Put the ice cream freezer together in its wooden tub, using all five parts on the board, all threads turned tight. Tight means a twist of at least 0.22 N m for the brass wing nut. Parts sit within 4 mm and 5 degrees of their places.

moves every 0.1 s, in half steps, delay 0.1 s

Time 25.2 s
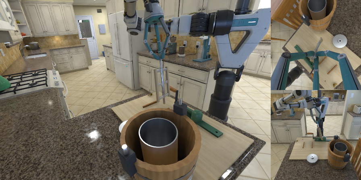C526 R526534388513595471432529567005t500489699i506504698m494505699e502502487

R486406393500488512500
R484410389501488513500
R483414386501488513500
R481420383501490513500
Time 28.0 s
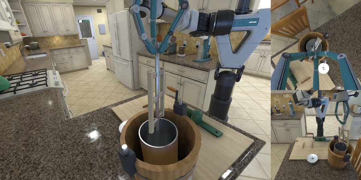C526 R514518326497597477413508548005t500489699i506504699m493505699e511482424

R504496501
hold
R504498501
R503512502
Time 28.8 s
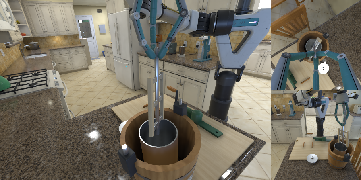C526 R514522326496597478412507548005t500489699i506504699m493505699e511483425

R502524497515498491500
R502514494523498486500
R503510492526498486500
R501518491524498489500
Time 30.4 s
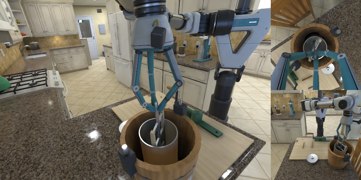C526 R513554320506600500412505548005t500489698i506504699m493505699e516496409

R508550505e492522509
R507542507
R503534507
R499524509
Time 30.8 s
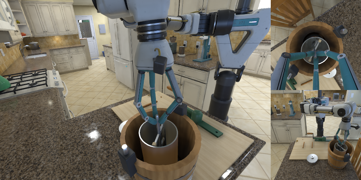C526 R514564321506600499412506547005t500489698i506503699m493505699e515500411

R495516508
R496506507
hold
hold
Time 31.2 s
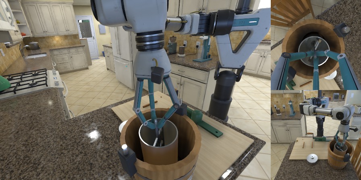C526 R513568322506600499412506547005t500489698i506503699m493505699e514502412

R503496502
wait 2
Rt500506498i494497498m506495498
R503490502t500499500i500500501m500500501
R502474501i501500500m499500500
R500452500t500499500i501500499m499500499
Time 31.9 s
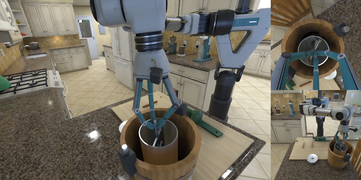C526 R513568322506600499412506547006t500488699i507504700m493505699e514502412

R497428505498508503500t500498500i502501499m499501499
R492416516496516507500t500498500i502501500m498501500
R482428543488524514500t500491500i510506500m491505500
R476454570482530517500t500486500i514508500m486507500
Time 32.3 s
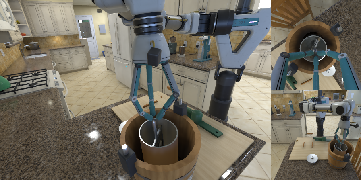C526 R512560322505600498413505549010t500486699i509505699m491506699e514497413

R473484590475532520500t500486500i514508500m486507500
R473506597471532522500t500493501
R476524599471530522500
R479538598471530522500i501501500
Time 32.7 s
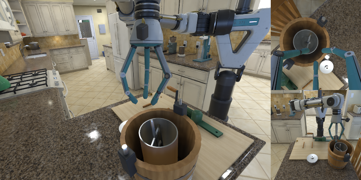C526 R507553332494599487422504563043t500471699i524513699m476513699e505496433

R479552601474530519500
R477562605476532515500
R474570605482534510500
R473578604488534504500
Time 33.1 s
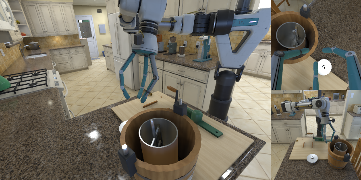C526 R501560348478594473434506575046t500470700i525515699m475514699e499501457

R473586597496536495500
R473592592502536489500
R474596583506536483500
R474600576510534480500
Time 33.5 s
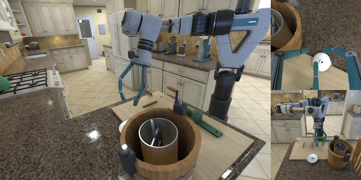C526 R495573365471591472450511586046t500470700i525515699m475514699e500506474

R478602562510532478500
R483598551508530481500
R489588536504526486500
R494578527501522491500e499508502
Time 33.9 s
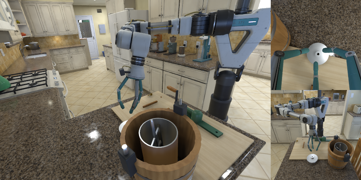C526 R490593379478596482472511595046t500470700i525515699m475514699e500510479

R499564516498518496500
R502550508496514499500
R502530504497510501500
hold
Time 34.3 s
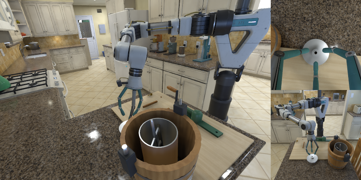C526 R489605382480597485484512598046t500470700i525515699m475514699e500511479

hold
hold
hold
R504512501
R504524501
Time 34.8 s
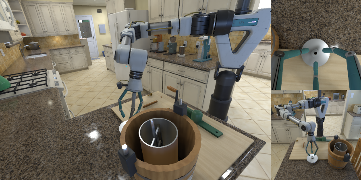C526 R489607382479597485486513598046t500470700i525515699m475514699e500512479

R506536502
R504538501
R504536501
R504532501
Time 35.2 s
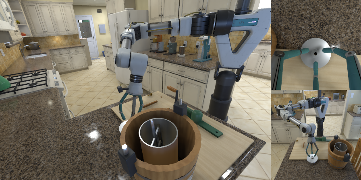C526 R489613382480597485486512598046t500470700i525515699m475514699e500513477

R504524501
R503518502
R503510502
hold
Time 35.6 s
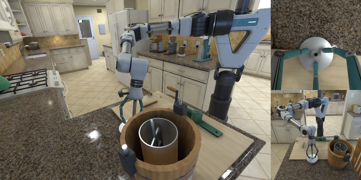C526 R490617382480597485486512598046t500470700i525515699m475514699e500514476

hold
Rm499501501
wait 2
Rt500505500i496498500m504498500
hold
Rt500505500i496498500m504498500
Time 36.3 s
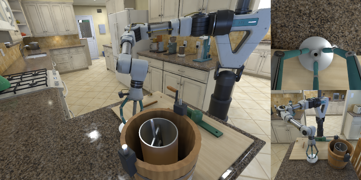C526 R490618382480597485486512598044t500472700i525514699m476514699e500514476

Rt500505500i496498500m504498500
Rt500505500i496498500m504498500
Rt500505500i496498500m504498500
Rt500506500i496497500m504498500
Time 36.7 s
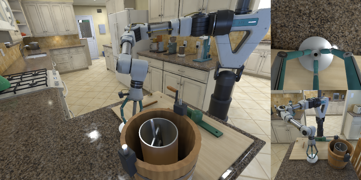C526 R490619382480597485486512598031t500479700i519511699m481511699e500514476

Rt500502500i499499500m501499500
Rt500507497i491494497m509494497
Rt500513495i483489494m516490494
Rt500517494i479487492m520487492
hold
R504486501
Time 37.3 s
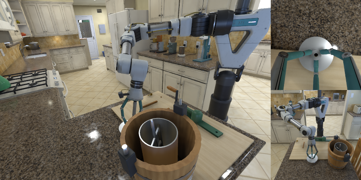C526 R489619382480597485486512598026t500481699i517511699m484510699e500514476

R503470499
R503444499500498500500
R503418499501494498500
R505392496502492497500
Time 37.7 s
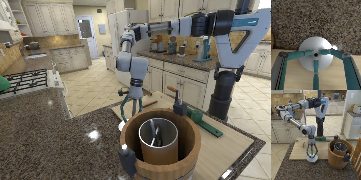C526 R489615382480597485486512598025t500482699i516511699m484510699e500513477

R506374487502488497500
R509366479503488495500
R512364470503486495500
R515366459503486495500
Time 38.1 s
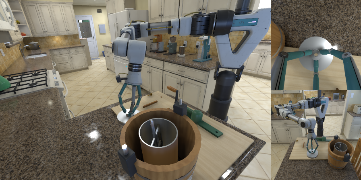C526 R490596381482597485480512597025t500482699i516511699m484510699e500510479

R518368450505486496500e496470452
R522374440505486496500e494464436
R525380428505486496500
R529390419503486495500
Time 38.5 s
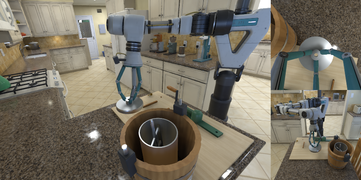C526 R492574373486598486473510596025t500482699i516511699m484510699e499506472

R531398408503486495500i481486492
R534410400503484495500
R537420393502484497500
R539434385501484496500
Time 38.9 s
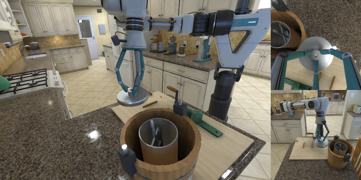C526 R497557358491599487465509593025t500482699i517511699m484510699e500499455

R542446381501484496500
R542462381502486494500
R540478388501486496500
R537498403501486496500
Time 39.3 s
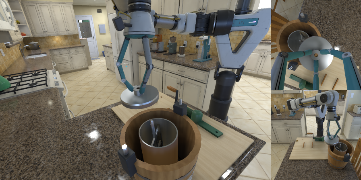C526 R503548341495599488458509590025t500482699i517511699m484510699e504495434

R531516423499486497500
R524530449499490497500
R516538472499494497500
R510532492
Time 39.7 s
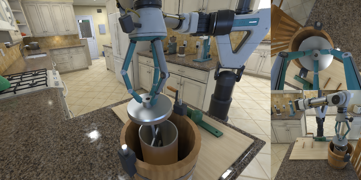C526 R510550324499599489450509586025t500482699i517511699m484510699e510495420

R507518500500498500500e500504500
R505506503499498502500
hold
hold
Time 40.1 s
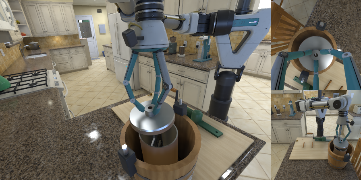C526 R510554322500599489449510585025t500482699i517511699m484510699e511496419

hold
R506506502498500503500
R508518503497500505500
R509530504498500506500
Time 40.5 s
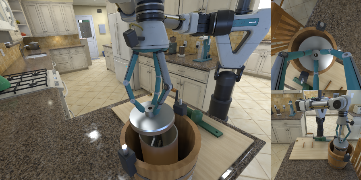C526 R510555322499599488448510585025t500482699i517511699m484510699e510496419

R509532504
R512532500
R516528498
R521524497
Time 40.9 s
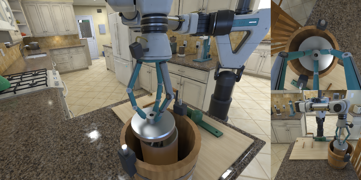C526 R511561322497599487448509585025t500482699i517511699m484510699e510498420

R525522495
R522522495t500515495i481486491m518487492
R516524498
R509522501
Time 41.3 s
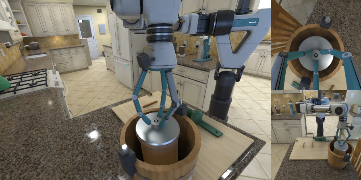C526 R515565321497599487448509585025t500481699i516510699m484510699e510500419

R505518503
R505510503
hold
hold
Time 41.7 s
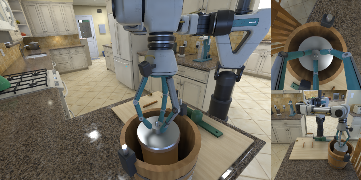C526 R515569321497599487448509585025t500481699i516510699m484509699e510502420

hold
R503496502t500508498i491493497m509494497
R503492499t500499500i499500500m500500501
R500474500i501500500m499500500
R501452498499502502500t500499500i501501500m499501500
R502426501499512502500t500499500i501501500m499501499
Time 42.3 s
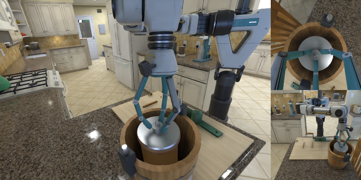C526 R515568321497599487448509585029t500479699i518511699m482510700e510501419

R509412508499524502500t500497500i503501500m498501500
R522414524498536503500t500491500i508504500m492504500
R539426542494544506500t500487500i512506500m488507500
R556448560487546508500t500484500i515508500m485509500
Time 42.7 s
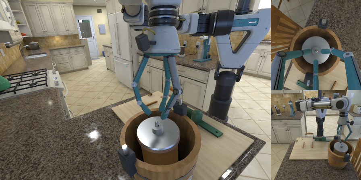C526 R515555322495599487458510590037t500475699i521513699m479512699e510496420

R566466571483546511500t500488500i511506500m489507500
R571486577479544510500
R575500580478544507500
R576510581477542506500e479498565
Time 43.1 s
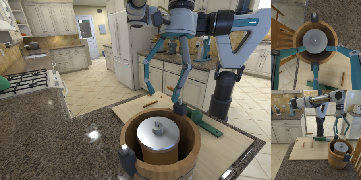C526 R524548333485597481482516597071t500458699i536521699m464521699e507492429

R578518582476542504500
R580526583477544502500
R581532584478544500500
R581538584481546497500
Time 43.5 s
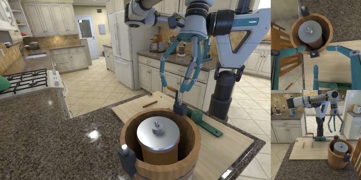C526 R536551346476593472505530595072t500458699i536521699m464521699e504492438

R584542583484546492500
R584548583490548489500
R582552582497548486500e501514479
R580556579503548485500e507510467
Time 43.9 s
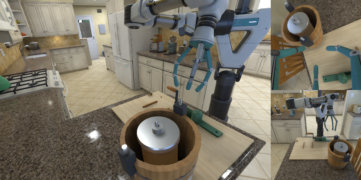C526 R549558360471590469531540587072t500458699i536521699m464521699e503494439

R575560575508546484500
R571562570513546484500
R567562565517546485500
R565566561520546487500
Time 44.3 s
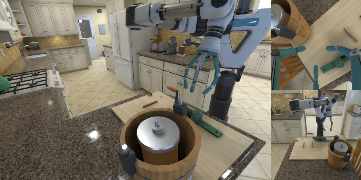C526 R561568373471594479556534576072t500458699i536521699m464521699e505496431

R563568558524544489500
R558574554524544492500
R554578549522544495500
R547582545520542499500e521552457
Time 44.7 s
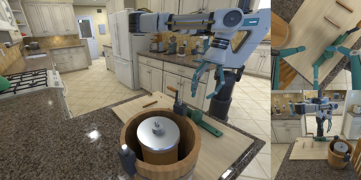C526 R571580385475597499576521561072t500458699i536521699m464521699e509503420

R541580536515540503500
R532574528511536505500
R523568520507532504500
R516556513502526504500
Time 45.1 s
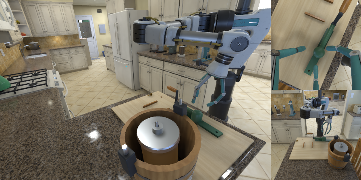C526 R578594392476596514589516543072t500458699i536521699m464521699e514512412

R509546508499520504500
R507528504
hold
hold
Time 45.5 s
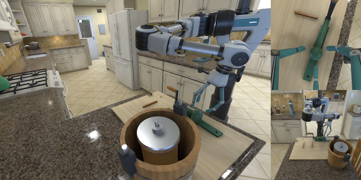C526 R580603394475595518593518532072t500458699i536521699m464521699e516518410

hold
hold
R502516501
R500534500502500501500
R500550500
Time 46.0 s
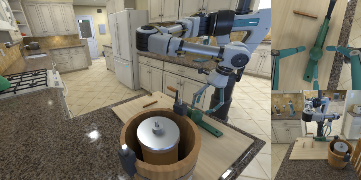C526 R580604394475595518593518531072t500458699i536521699m464521699e516519410

R501554498
R502550501
R503544502
R503534502
